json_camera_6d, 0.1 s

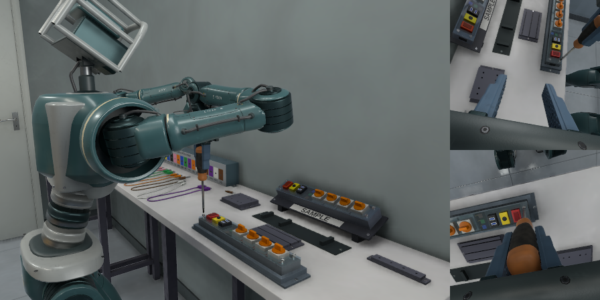R -67 41 1036, 1 98 19, -58 -15 80, 29. L -54 -64 1241, 38 83 -40, -83 11 -55, 50. Base. Camera 1288, -1 -98 -18
{"right": {"position": [-0.067, 0.041, 1.036], "rotation": [-0.812, 0.117, -0.572, -0.583, -0.147, 0.799], "gripper": 0.029}, "left": {"position": [-0.054, -0.064, 1.241], "rotation": [0.415, -0.541, -0.731, -0.826, 0.113, -0.552], "gripper": 0.050}, "base": [0.000, 0.000, 0.000]}

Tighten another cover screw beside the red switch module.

{"right": {"position": [-0.067, 0.050, 1.038], "rotation": [-0.817, 0.116, -0.565, -0.576, -0.148, 0.804], "gripper": 0.000}, "left": {"position": [-0.053, -0.064, 1.241], "rotation": [0.416, -0.541, -0.731, -0.826, 0.112, -0.553], "gripper": 0.050}, "base": [0.000, 0.000, 0.000]}
